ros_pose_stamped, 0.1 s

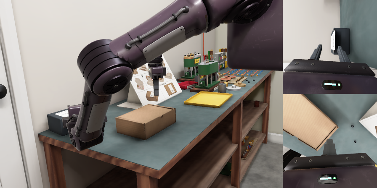R 534 -111 124, 0 0 -100, 71 -70 0, 0. L 679 231 96, 86 -51 -7, -4 7 -100, 50. Base. Camera -139 782 397, 63 -74 -24, -77 -64 -6
right_pose: {position: {x: 0.5337, y: -0.1107, z: 0.1241}, orientation: {x: -0.922, y: -0.388, z: -0.001, w: 0.001}}
right_gripper: {position: 0.0000}
left_pose: {position: {x: 0.6788, y: 0.2310, z: 0.0956}, orientation: {x: -0.348, y: 0.643, z: -0.587, w: 0.349}}
left_gripper: {position: 0.0501}
base: {forward: 0.0000, left: 0.0000, turn_left: 0.000}

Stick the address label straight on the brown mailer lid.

right_pose: {position: {x: 0.5336, y: -0.1106, z: 0.1241}, orientation: {x: -0.922, y: -0.387, z: -0.001, w: 0.001}}
right_gripper: {position: 0.0002}
left_pose: {position: {x: 0.6805, y: 0.2283, z: 0.0762}, orientation: {x: -0.365, y: 0.607, z: -0.604, w: 0.365}}
base: {forward: 0.0000, left: -0.0001, turn_left: 0.000}
